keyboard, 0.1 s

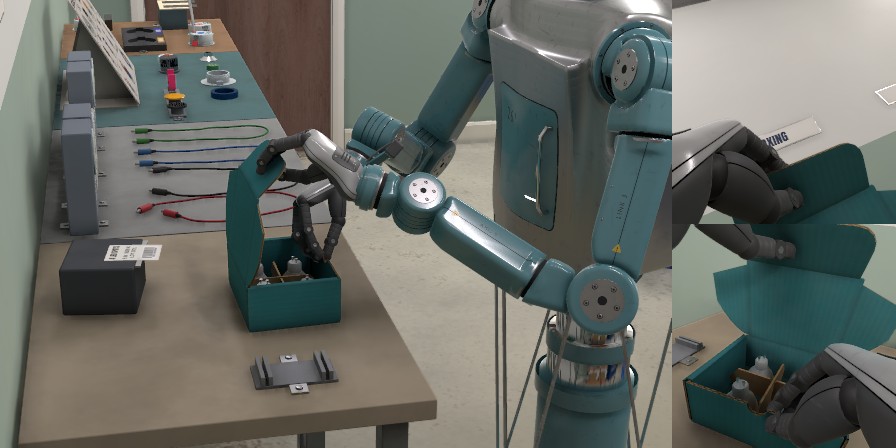R -19 657 1565, 5 83 -55, -98 -7 -21, 0, tips 15 42 124, 21 54 125, 5 54 125. L -95 503 1503, -89 35 28, 39 92 10, 0, tips 16 -42 123, 21 -55 125, 4 -52 124. Base. Camera 724, 0 36 93, 100 0 0

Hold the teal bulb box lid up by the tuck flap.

L> d1 f2 w1 thumb -1 12 7 index 0 -8 5 middle -1 -3 3
